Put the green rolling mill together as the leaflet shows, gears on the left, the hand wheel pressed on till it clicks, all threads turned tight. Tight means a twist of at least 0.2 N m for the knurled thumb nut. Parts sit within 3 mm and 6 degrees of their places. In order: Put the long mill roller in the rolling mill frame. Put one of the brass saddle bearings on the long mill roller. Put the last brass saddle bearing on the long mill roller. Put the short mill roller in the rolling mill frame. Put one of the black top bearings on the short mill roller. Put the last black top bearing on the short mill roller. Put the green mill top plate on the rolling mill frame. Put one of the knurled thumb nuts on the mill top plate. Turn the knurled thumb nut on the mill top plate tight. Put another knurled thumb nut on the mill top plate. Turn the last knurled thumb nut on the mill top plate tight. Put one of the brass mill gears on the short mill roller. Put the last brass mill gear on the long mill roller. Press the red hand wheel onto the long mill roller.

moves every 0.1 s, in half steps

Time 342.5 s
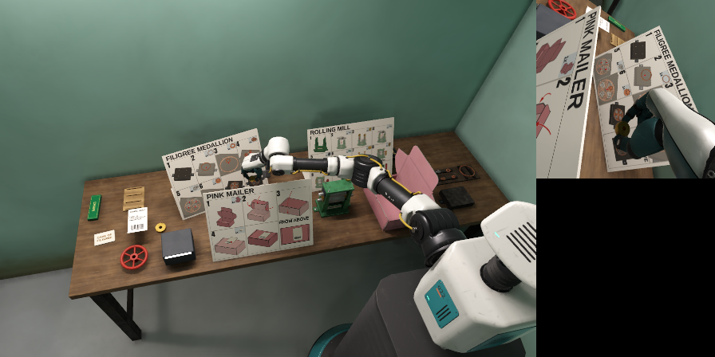C551 R495778473506600506403504526011t515530625i515566625m506545562r490542556l478541551e597729443

B456514472
B447517465
B441520461
B440521460
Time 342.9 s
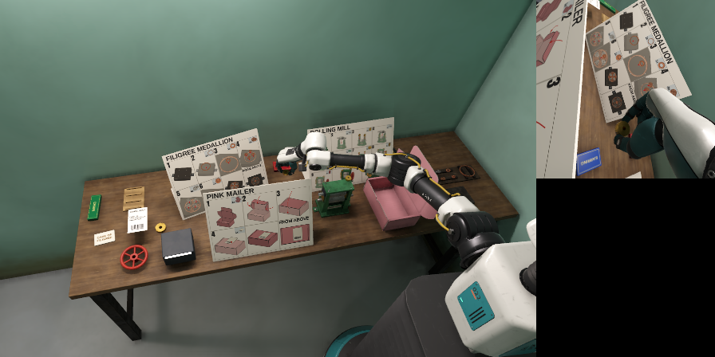C551 R534777483505600506406503534011t515530625i515566625m506545562r490542556l478542551e630727443

R499498496 B441520461
B447518464
B455515470
B465512476
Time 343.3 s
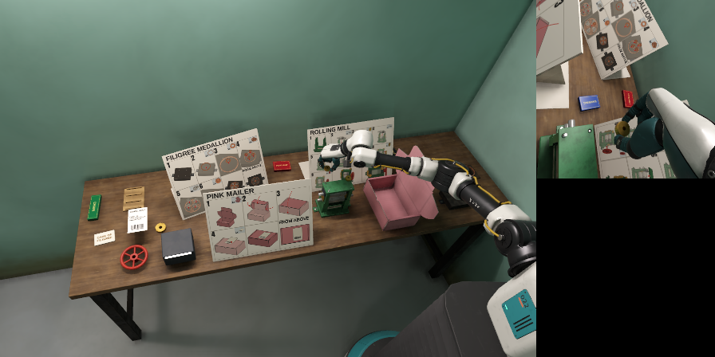C551 R575777488506600506410503544011t515530625i515566625m506545562r490542556l478541551e665729439

B478508485
B491503494
hold
hold
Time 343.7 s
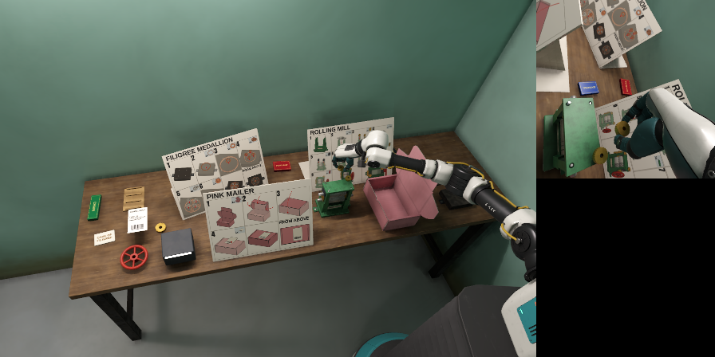C551 R585777489506600505412503547011t515530625i515566625m506545562r490542556l478541551e674730436

hold
hold
hold
hold
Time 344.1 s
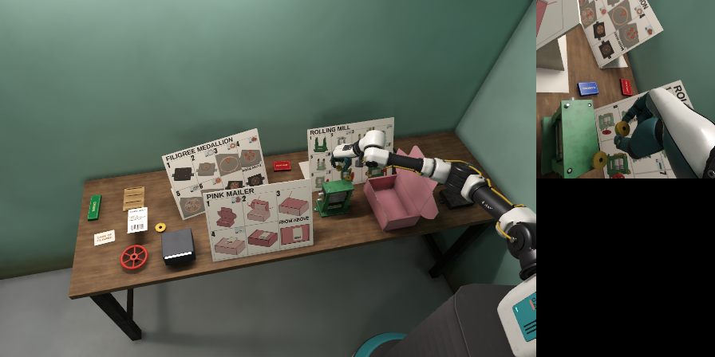C551 R584777489506600505412503547011t515530625i515566625m506545562r490542556l478541551e675729437

hold
hold
R498498494
R489494476498494501500
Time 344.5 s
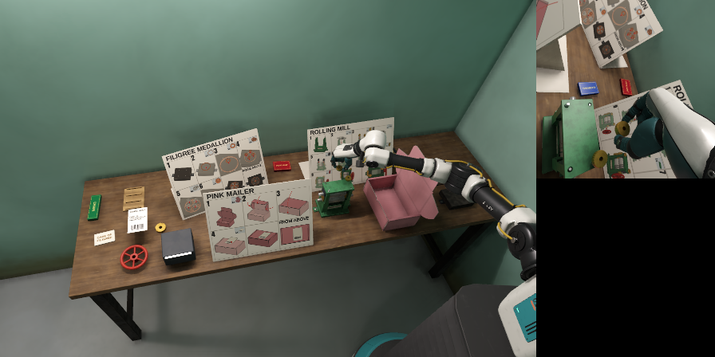C551 R584777489506600505412503547011t515530625i515566625m506545562r490542556l478541551e675729437

R476492454498490504500
R464492433496484505500
R460498426494482506500
R461504428494482506500
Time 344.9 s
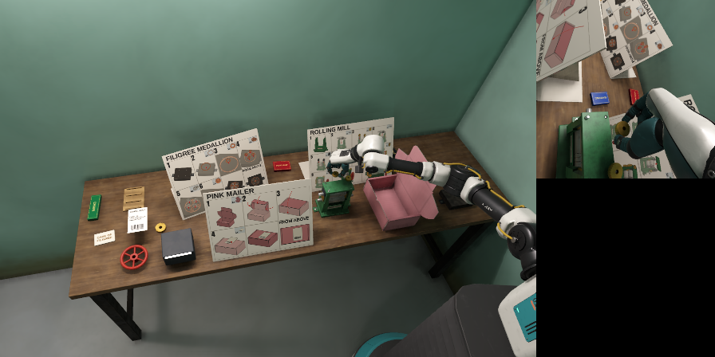C551 R578777478503600503408502538011t515530625i515566625m506545562r490542556l478541551e674732436

R466510439494486506500
R477518452495490503500
R488524467497492502500
R495516482
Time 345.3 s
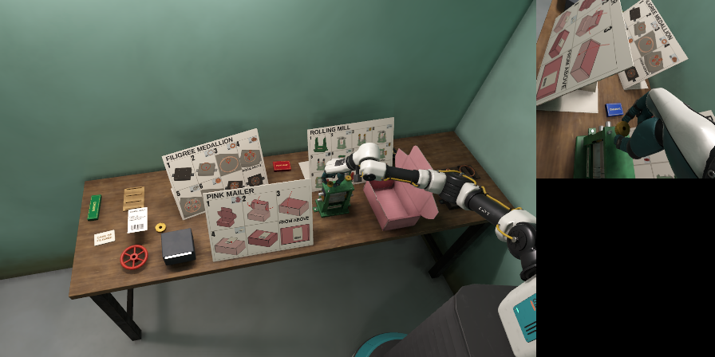C551 R573781469500600500405500531011t515530625i515566625m506545562r490542556l478541551e671738433

hold
hold
hold
R503498498
R503504498
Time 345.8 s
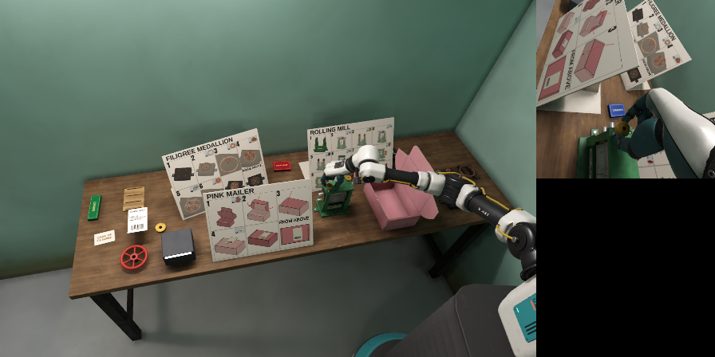C551 R573782468500600500405500530011t515530625i515566625m506545562r490542556l478541551e671739432

R505508497499500503500
R505508497
R503506498
R501506497
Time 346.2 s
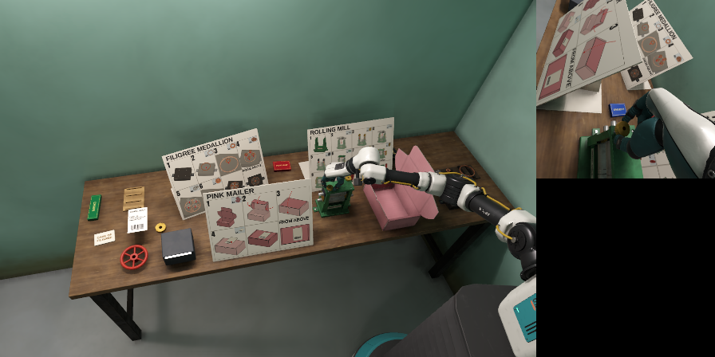C551 R573784468499600500405499530011t515530625i515566625m506545562r490542556l478541551e673739433

R501506497
R502506496
R502506496
R501506497
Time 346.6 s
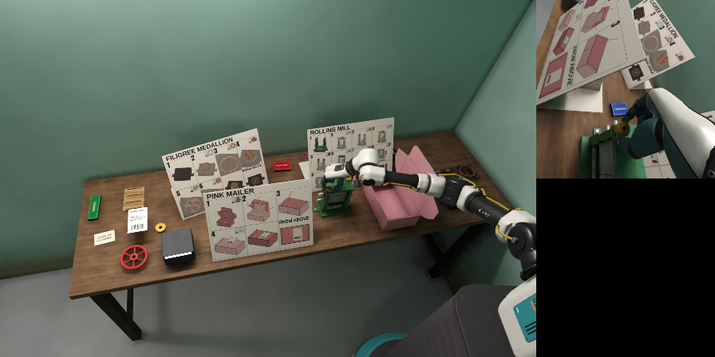C551 R573786468499600500405499530011t515530625i515566625m506545562r490542556l478541551e672740432

R501504497
R502502499
hold
hold
R494498480501500497500t500508498r500501500
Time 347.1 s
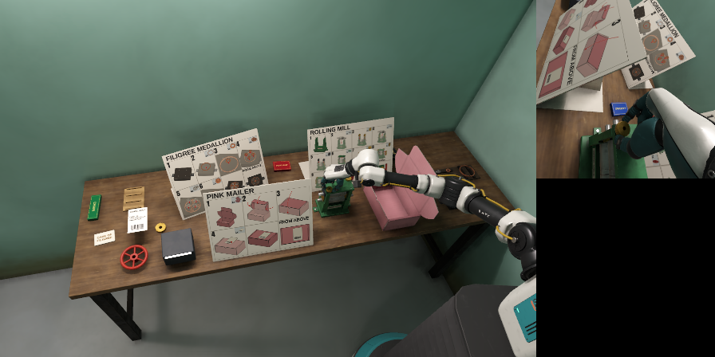C551 R573787468499600500405499530011t515530625i515566625m506545562r490542556l478541551e672741431

R489498466t500504499i501496499
R499498460t501499500i500501500r500499500
R519496475t501495501i500506501r500499500
R541496521t500492501i499505501m500499504r500498503l500499501
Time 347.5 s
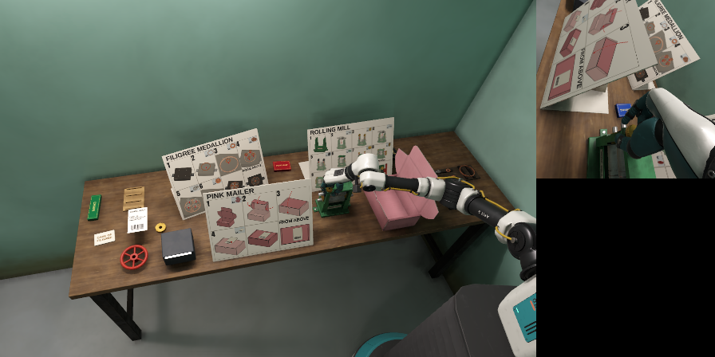C551 R573787463500600500405500530010t515530624i515566625m506545562r490542556l478542551e674741431

R542496566m500499506r500499504l501498505
R513496573
R480500559i499490499m500500506
R447498511i500495499m500500502r500500502l500500503
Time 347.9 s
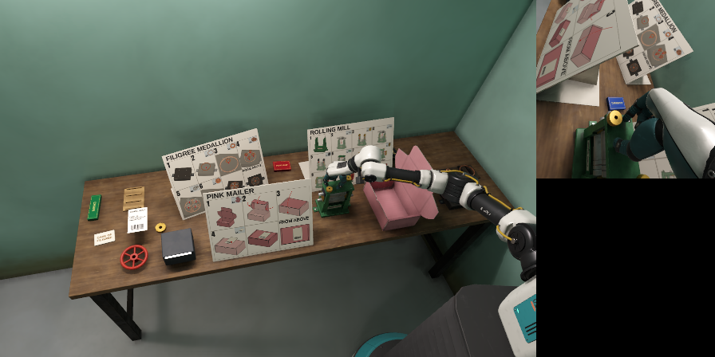C551 R576787474500600500405500530017t514525625i515569626m506544569r490541560l479539556e672739432

R439496457i500499500m500500502l500500502
R455494419m500500502r500500502
R504494425t503501500r500500502l500500502
R545494453t513510500m500500502r500500502
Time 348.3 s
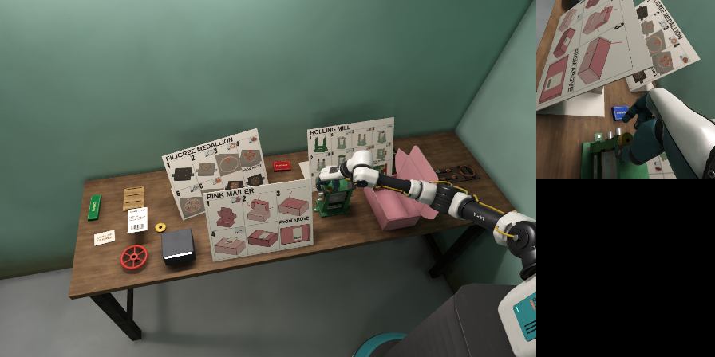C551 R569787464500600500405500530022t511519625i515569626m506544571r490541563l478539558e667746427

R566498516t506507499m500500502r500500502
R555498564t501502500r500500502l501500501
R513496573t499500500m500500502
R479500558i499490498
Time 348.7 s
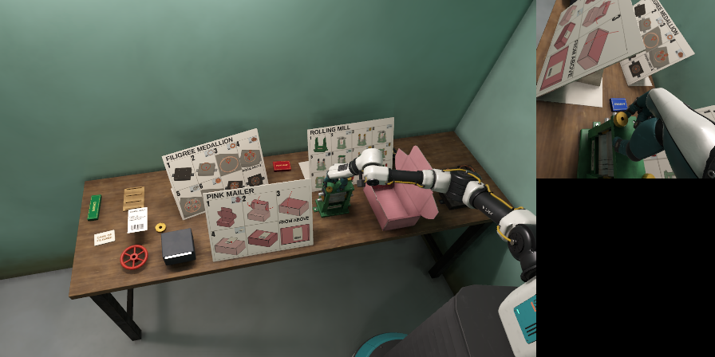C551 R577787472500600501405500530018t516525625i515573626m507544573r490541565l479539560e676736434

R446498510i500495499
R441496455i500499500
R456494421
R503494423
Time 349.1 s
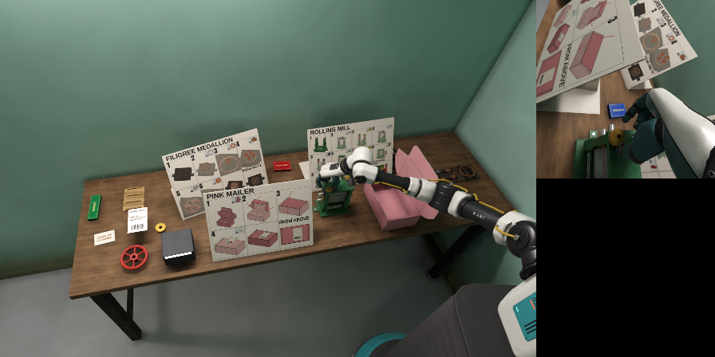C551 R569788469501600500405501530025t504516624i515569625m507544574r490541565l479539560e665746427

R544494451t512510500
R566498516
R556498566t501502500
R515496572
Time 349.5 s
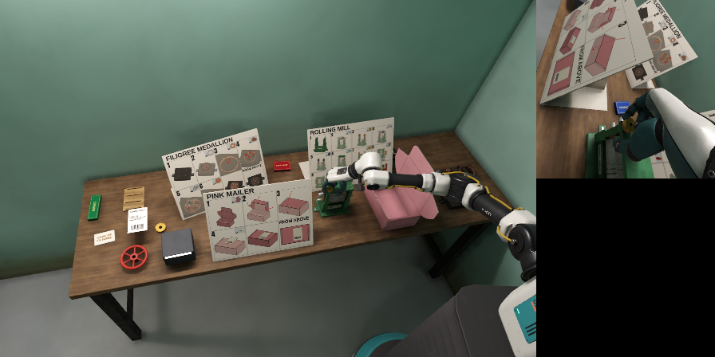C551 R576787467499600500404499529020t516526624i516578627m507544574r490541565l479539560e676736434

R478500556t499499500i499490499
R446498510i500495499
R441496455i500499500
R459494422
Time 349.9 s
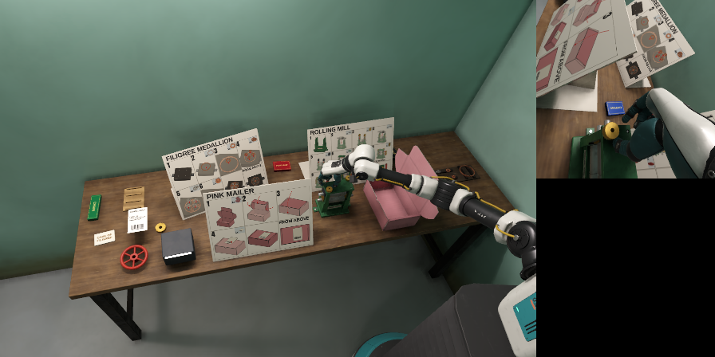C551 R570788472500600500405500530017t511523624i515568625m507544574r490541565l479539560e665744428

R504494425
R545494453t513510500
R566498516
R557498563t501502500
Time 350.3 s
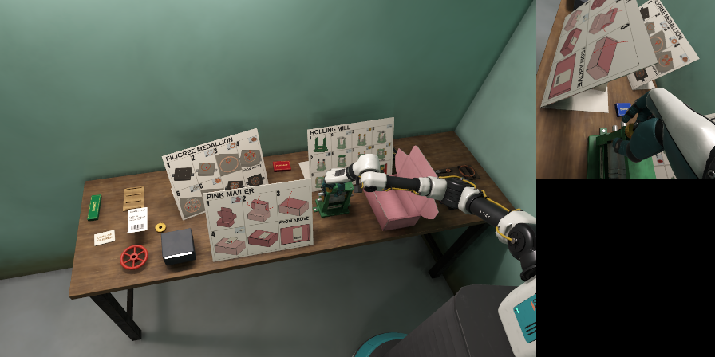C551 R575787464500600501405500530016t516525624i515569626m507544574r490541565l479539560e676739433

R514498570
R476500557i499490498
R444498506
R440496451
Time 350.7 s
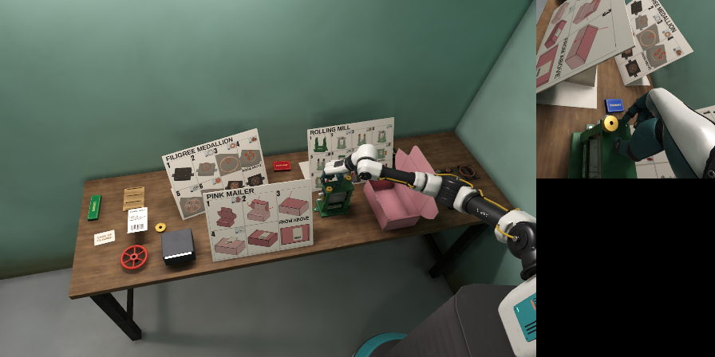C551 R572788474500600499405500530016t515525625i515568625m507544574r490541565l479539560e667742430

R462494419i499500500
R509494424
R547494456t513510500
R567498520t505506499
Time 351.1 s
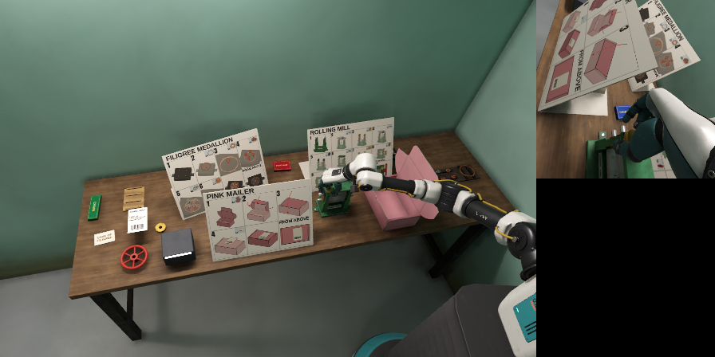C551 R572787463500600501405500530017t515524625i515568625m507544574r490541565l479539560e672743430

R553498568t500501499
R510498573t499500500i500499500
R474500554i500489499
R444498499i500496500
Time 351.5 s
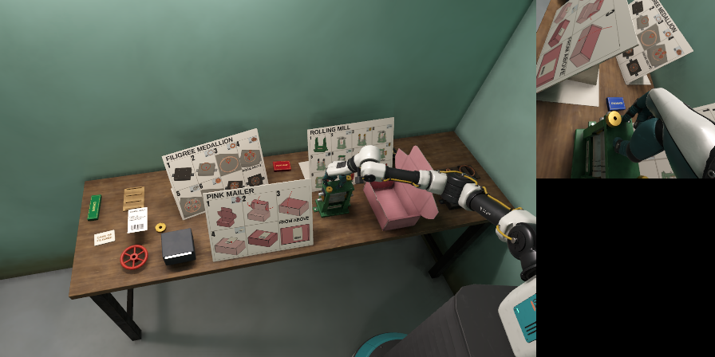C551 R575788474500600500405500530016t515525624i515569625m507544574r490541565l479539560e671739432

R439496445i500499500
R467494419
R514494428
R550494464t513512500
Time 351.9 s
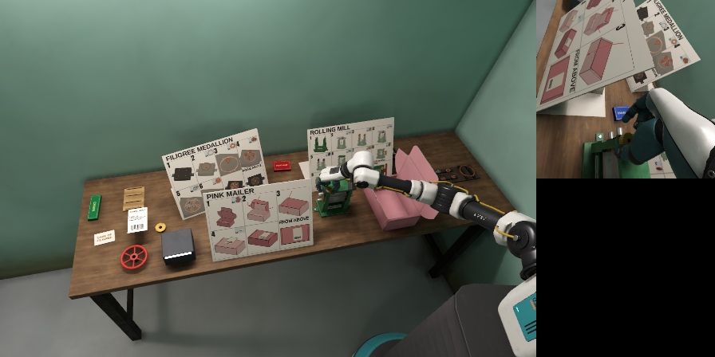C551 R569787464500600500405500530020t512521625i515568626m507544574r490541565l479539560e668746428

R565498528t504505500
R549498568t500501500
R507498570
R469500550i499489499
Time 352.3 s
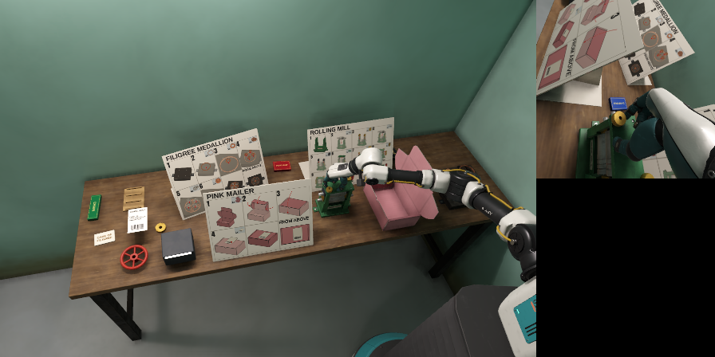C551 R577787472500600501405500530017t515525625i515571626m507544574r490541565l479539560e675737434

R452498515i500496499
R469496501i500499500
hold
R501494497i500501500
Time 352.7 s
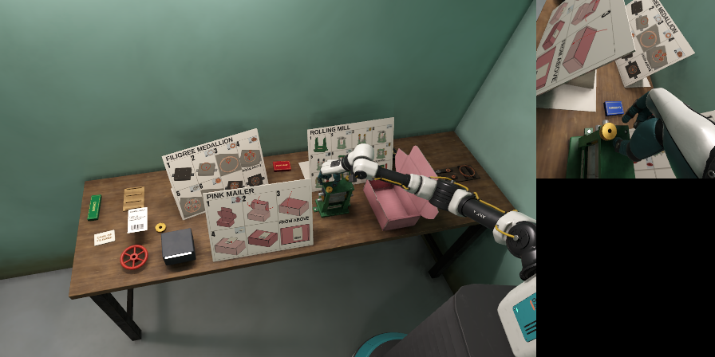C551 R571788475500600500405500530016t515525625i515568626m507544574r490541565l479539560e665743429

hold
hold
R484498458
R471496421
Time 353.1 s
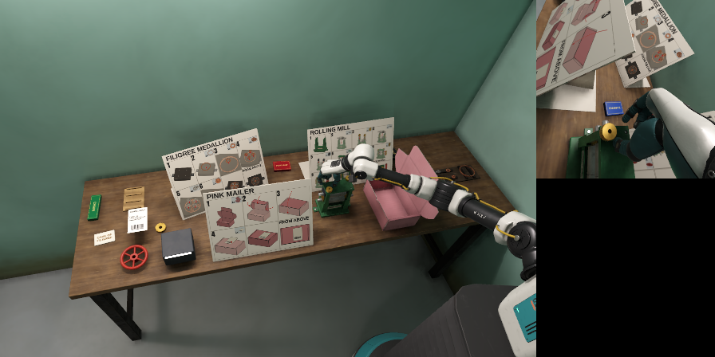C551 R570787473500600500405500530016t514525625i515569625m507544574r490541565l479539560e664744428

R498496419
R537496441t513506500
R562496502t510509499
R560498556t502502500
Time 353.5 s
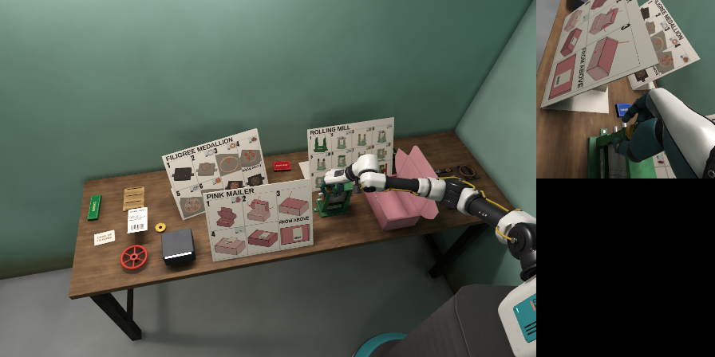C551 R574788463500600501405500530016t516525624i515569625m507544574r490541565l479539560e675740432

R522496575
R485498563t498499500i499492499
R449498518i500493499
R440496461t499500500i500498500
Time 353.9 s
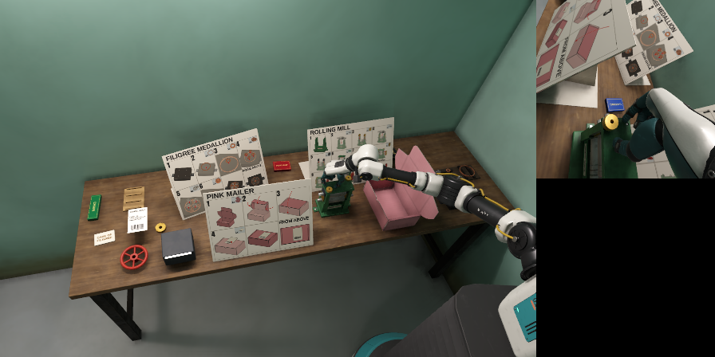C551 R573788475500600500405500530016t515525624i516569625m507544574r490541565l479539560e668741430

R452496422
R501494422
R542494448t512509500
R566496508t507508499
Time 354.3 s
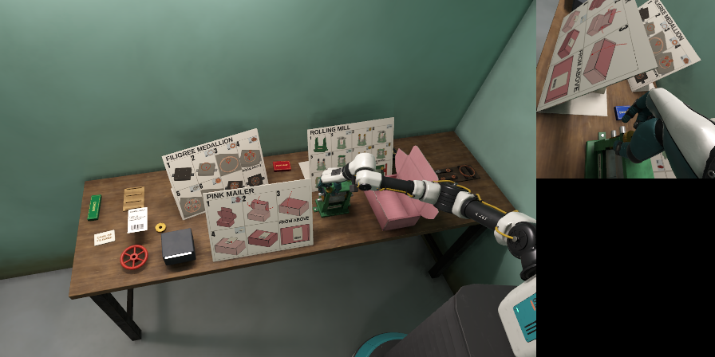C551 R571787463500600501405500530018t514523625i515568625m507544574r490541565l479539560e671744429

R558498560t502502500
R518496573t499500500
R481500561
R447498511i499494499
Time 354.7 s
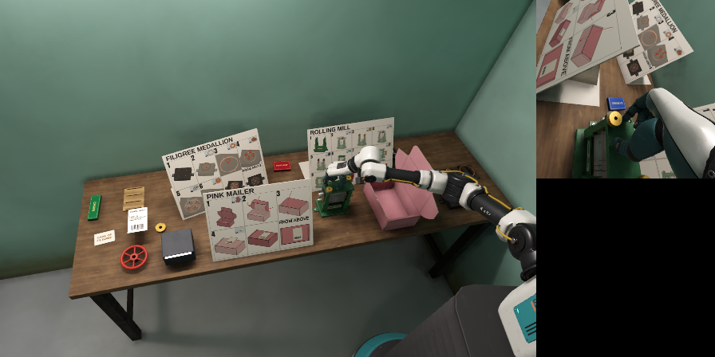C551 R576788474500600500405500530016t515525624i515569626m507544574r490541565l479539560e672739432

R439496457i500499500
R458494420
R504494425t504501500
R546494450t514510501
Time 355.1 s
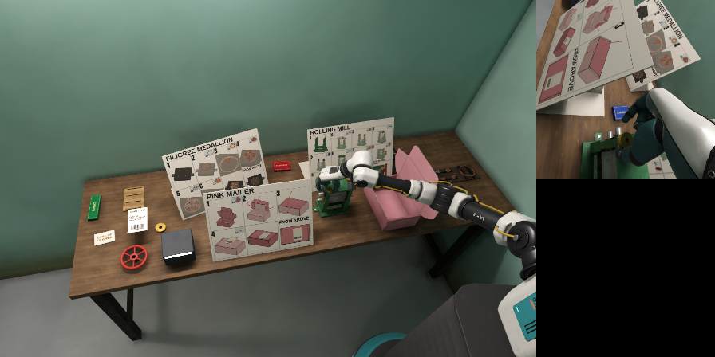C551 R569787464500600500405500530022t511519625i515568626m507544574r490541565l479539560e667746427

R566498516t506507500
R555498564t501502500
R513498573
R477500559
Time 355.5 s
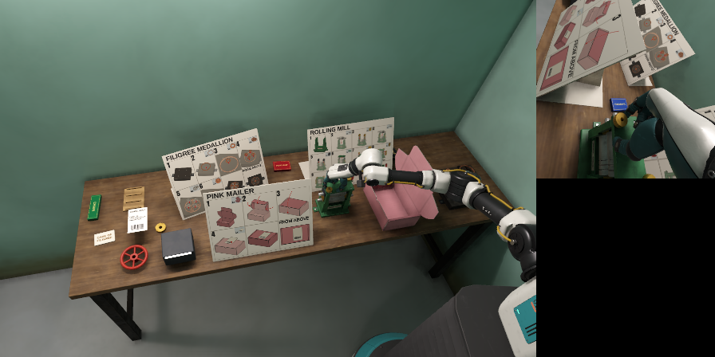C551 R577787472500600501405500530018t516526625i516573626m507544574r490541565l479539560e675736434

R446498505t499499500i499495499
R440496451
R462494419i499500500
R510494426t505502500
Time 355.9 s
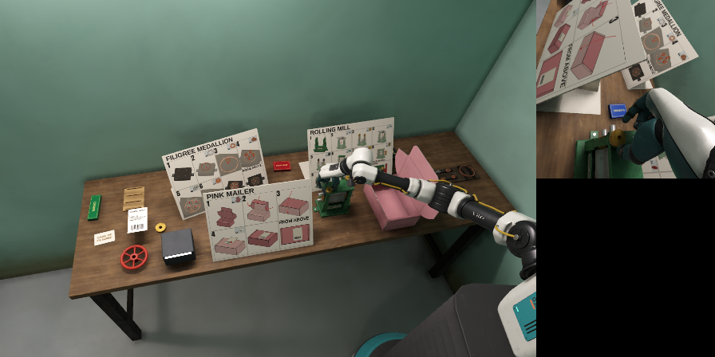C551 R569788468501600500405501530026t504515624i515568625m507544574r490541565l479539560e665746427

R549494458t513511500
R568498522t505506499
R553498568t501502500
R510498573t499500500i500498499
